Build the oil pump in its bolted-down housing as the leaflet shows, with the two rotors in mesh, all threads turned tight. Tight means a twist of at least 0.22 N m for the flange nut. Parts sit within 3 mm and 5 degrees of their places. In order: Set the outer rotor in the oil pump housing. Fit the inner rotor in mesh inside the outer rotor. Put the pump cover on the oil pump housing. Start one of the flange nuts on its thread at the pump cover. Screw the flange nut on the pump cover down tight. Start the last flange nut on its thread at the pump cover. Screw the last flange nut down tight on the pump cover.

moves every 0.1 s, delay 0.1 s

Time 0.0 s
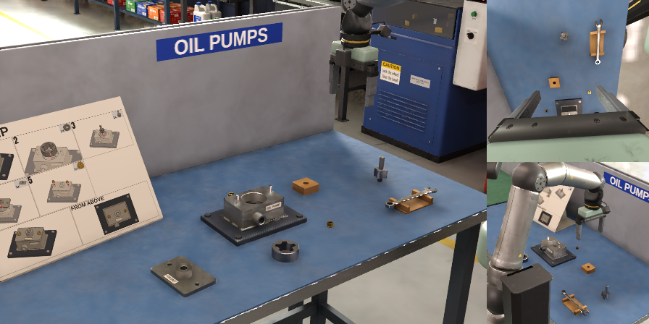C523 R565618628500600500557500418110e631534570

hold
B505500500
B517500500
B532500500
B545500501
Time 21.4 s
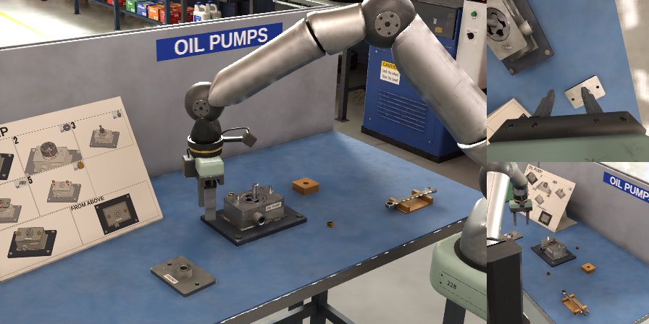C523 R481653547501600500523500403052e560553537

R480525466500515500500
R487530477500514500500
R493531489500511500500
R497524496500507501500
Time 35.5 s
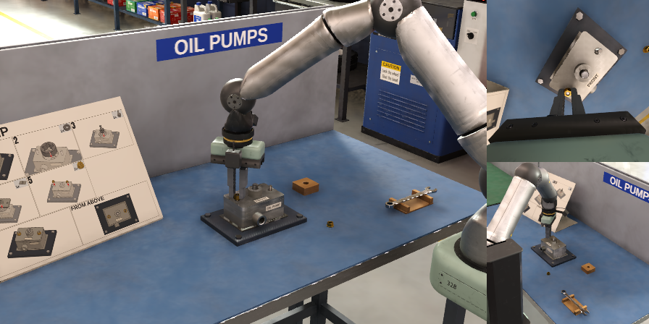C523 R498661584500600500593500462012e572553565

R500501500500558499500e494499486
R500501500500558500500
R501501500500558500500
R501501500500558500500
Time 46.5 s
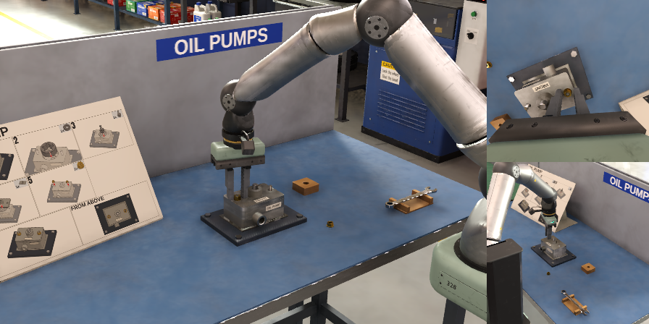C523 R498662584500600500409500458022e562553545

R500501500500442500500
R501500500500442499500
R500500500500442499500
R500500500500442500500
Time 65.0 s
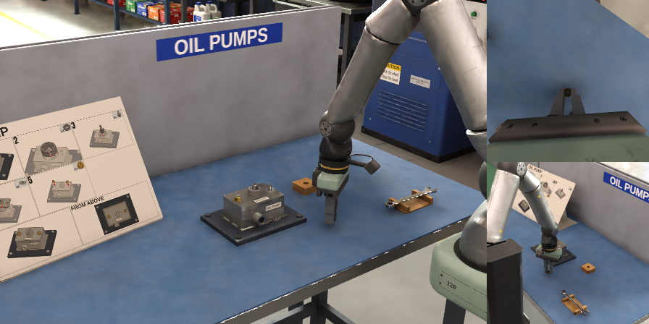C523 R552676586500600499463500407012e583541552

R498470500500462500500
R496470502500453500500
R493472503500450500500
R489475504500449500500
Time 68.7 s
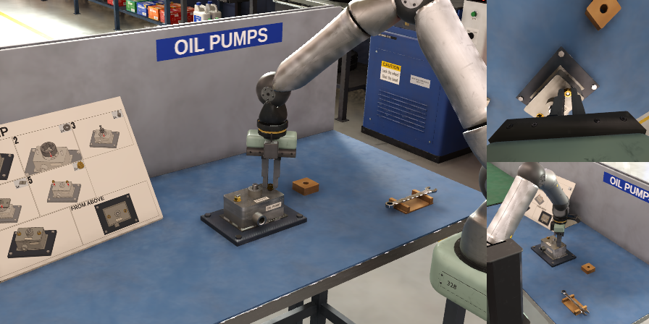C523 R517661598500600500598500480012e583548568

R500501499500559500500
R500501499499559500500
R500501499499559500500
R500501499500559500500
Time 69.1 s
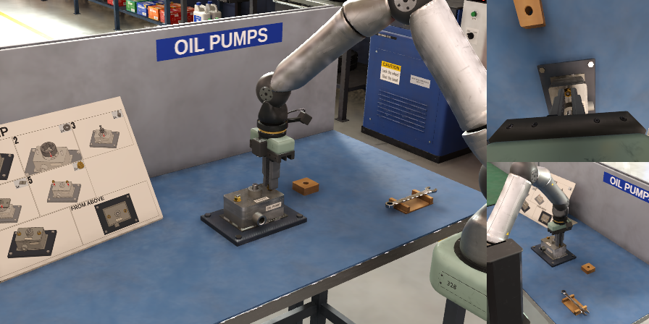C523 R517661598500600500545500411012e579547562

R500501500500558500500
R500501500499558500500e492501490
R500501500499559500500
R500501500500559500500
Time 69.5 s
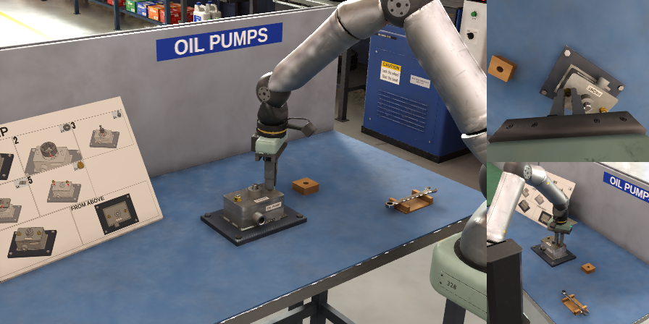C523 R517661598500600500459500409012e575547556

R500501500500558500500
R500501500500558500500
R500501500500558500500
R500501500500558500500
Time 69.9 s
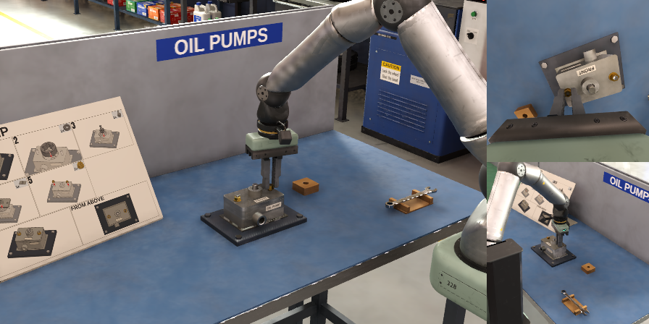C523 R517662598500600500403500476012e570548549

R500501500500558500500
R500501500500558500500
R500501500500559500500
R500501500500559500500e490506487
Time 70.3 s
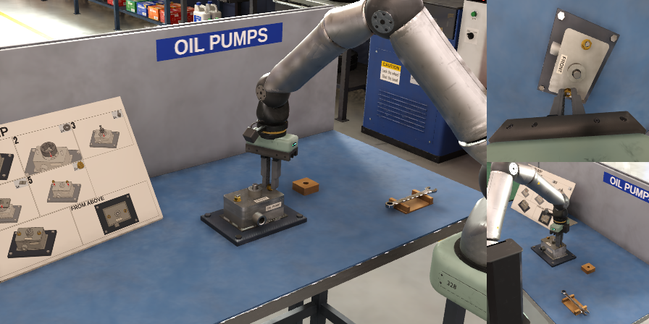C523 R517662598500600500420500560012e565550543

R500501500500558500500
R500501500500558500500
R500501500500556500500
R500501500500541500500e488510484
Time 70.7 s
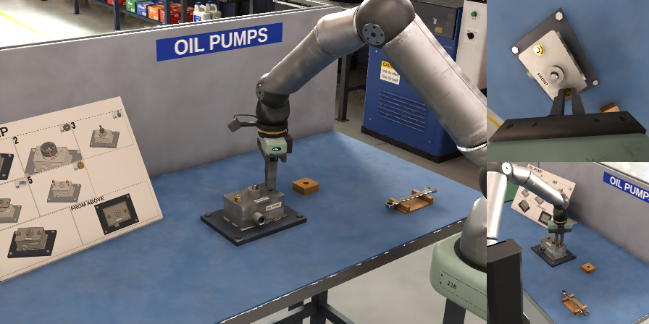C523 R517662598500600500497500600012e560553536

R500501500500525500500
R500501499500512500500
hold
hold
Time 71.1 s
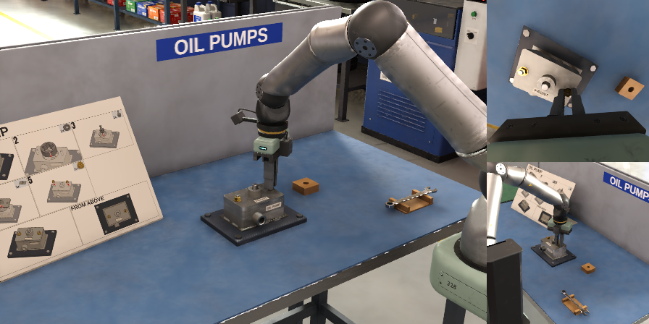C523 R517662598500600500540500592012e557556532

R500500500500500500510
hold
hold
hold
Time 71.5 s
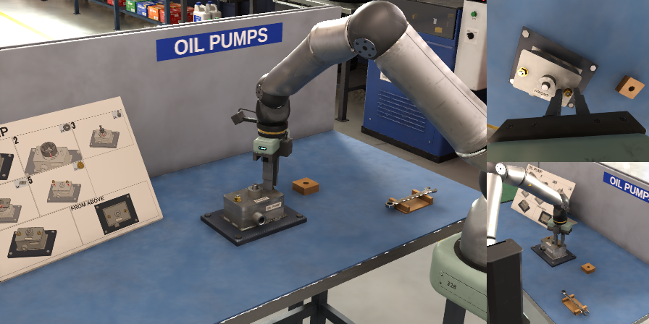C523 R517662598500600500540500591022e557556532

R500499500500497500500
R500499500500481500500
R500500500500464500500
R501501500500452500500
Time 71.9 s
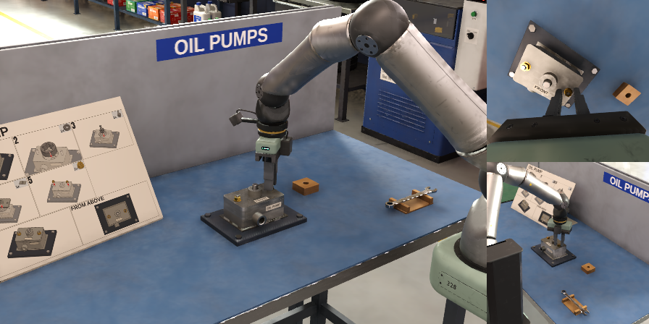C523 R517661598500600500521500598022e558555532

R500500500500445500500
R500499500500442500500
R500500500500441500500
R500500500500442500500
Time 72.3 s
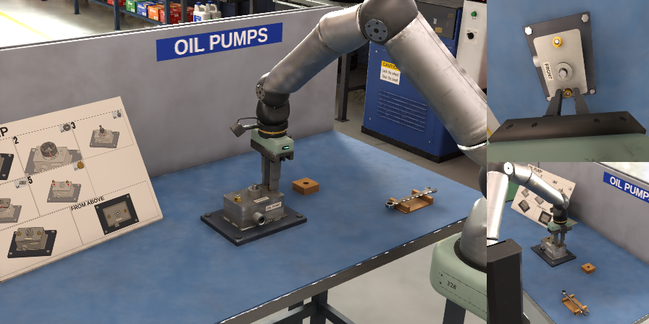C523 R517661598500600500442500581022e563551539

R500500500500442500500
R500500500500442500500
R500500500500442500500
R500500500500442500500
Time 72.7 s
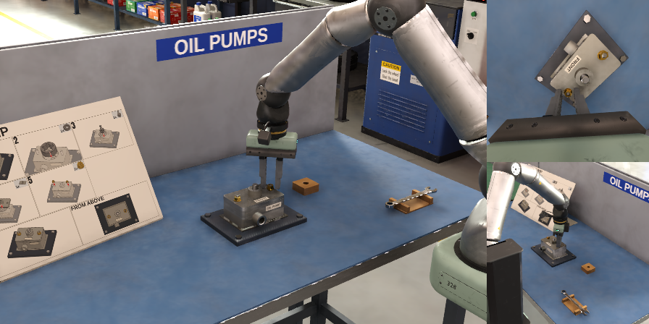C523 R517662598500600500400500505022e568549546

R500500500500442500500
R500500500500442500500
R500500500500442500500
R500500500500442500500
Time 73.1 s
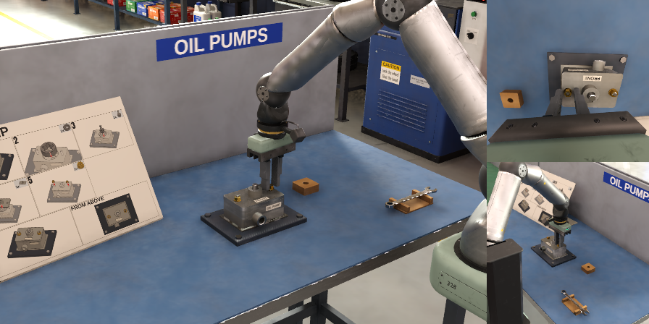C523 R517662598500600500433500426022e572547552

R500500500500442500500
R500500500500442500500
R500500500500442500500
R500500500500441500500e511500516
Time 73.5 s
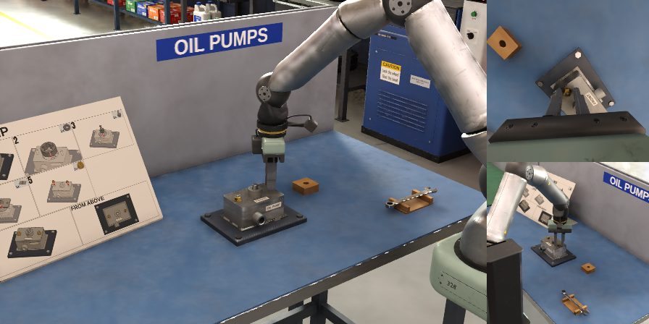C523 R517662598500600500516500401022e576547558

R500500500500442500500
R500500500500442500500
R500500500500442500500
R501500500500442500500
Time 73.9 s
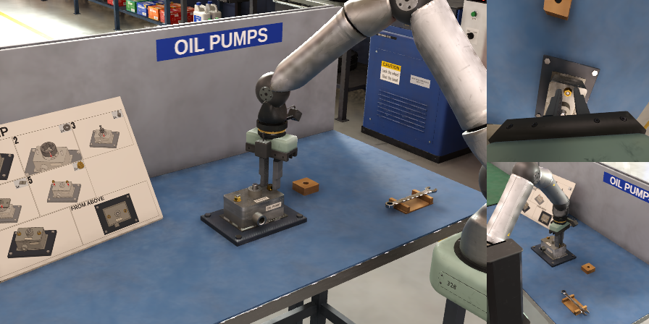C523 R517661598500600500587500451022e580547564

R500500500500442500500
R500500500500442500500
R500500500500442500500
R500500500500442500500
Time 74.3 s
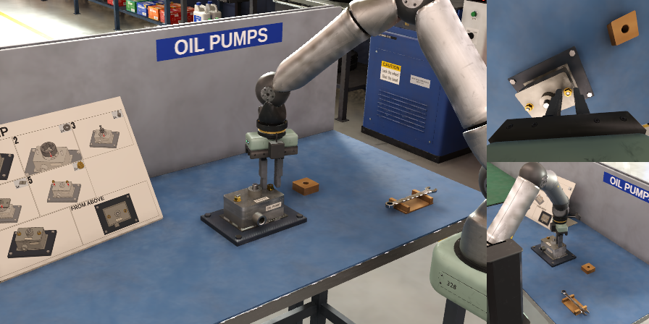C523 R517661598500600500593500537022e584548571

R500500500500444500500
R500500500500459501500e511506518
R500501500500475501478e511507518
R500501501500488500500
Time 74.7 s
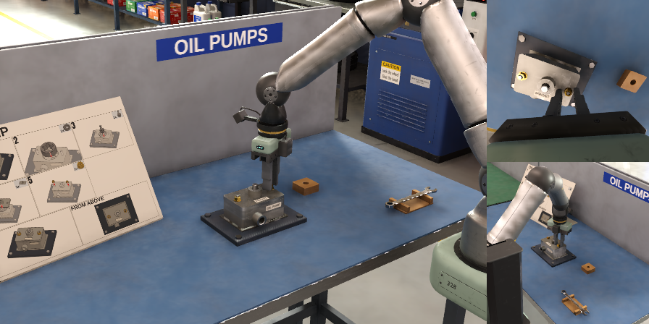C523 R517661598500600500546500589022e589551578

R500500500
hold
R500500500500504500500
R500500500500519500500
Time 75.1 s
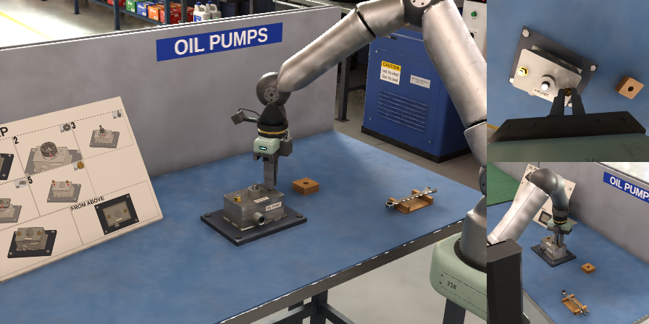C523 R517661598500600500540500591012e590552580

R500500500500536500500
R500500500500548500500
R500500500500555500500
R500500500500557500500
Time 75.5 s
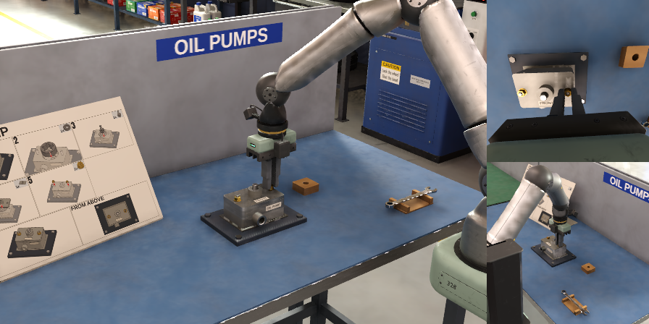C523 R517662598500600500584500554012e587550576

R500500500500558500500
R500500500500558500500
R500500500500558500500
R500500500500558500500e493498488
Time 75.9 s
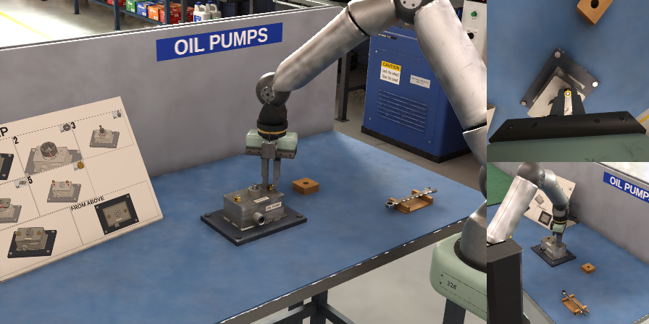C523 R517662598500600500595500468012e583548569

R500500500500558500500
R500500500500558500500
R500500500500558500500
R500500500500559500500
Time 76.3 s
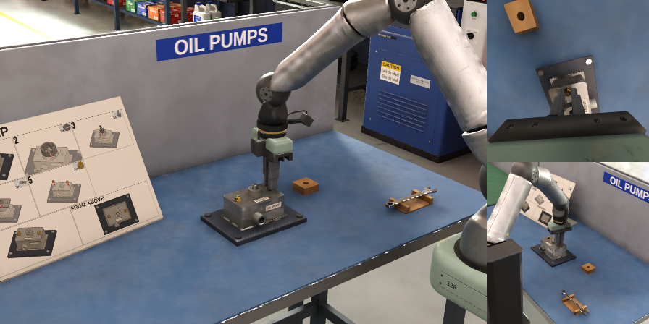C523 R517662598500600500535500406012e579547563

R500500500500559500500
R500500500500558500500
R500500500499558500500
R500500499499558500500
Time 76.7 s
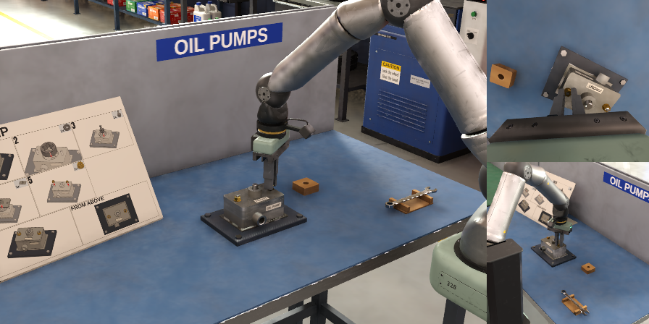C523 R517662598500600500448500414012e575547556

R500500499500558500500
R500500499500558500500
R500500499500558500500e492502489
R500500499500558500500
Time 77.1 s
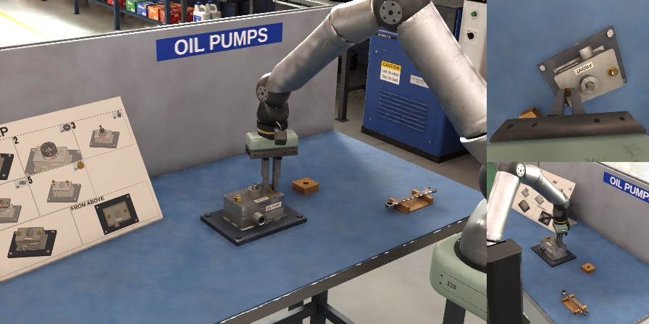C523 R517662598500600500401500487012e571548550

R500500499500558500500
R500500499500558500500
R500500499499558500500
R500500499500558500500
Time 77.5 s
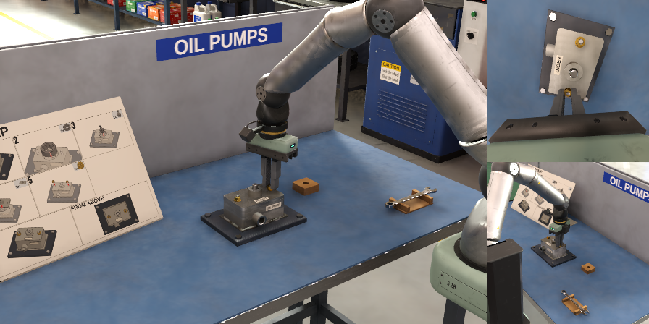C523 R517662598500600500427500569012e566549544

R500501499500558500500
R500501500500558500500
R500501500500555500500
R500500500500541500500
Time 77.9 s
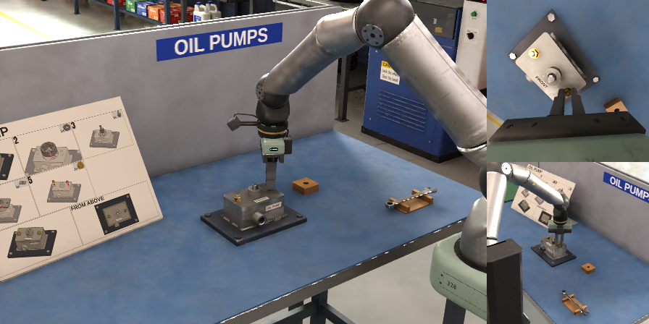C523 R517662598500600500508500600012e561553537

R500500500500525500510
R500500500500512500500
hold
hold
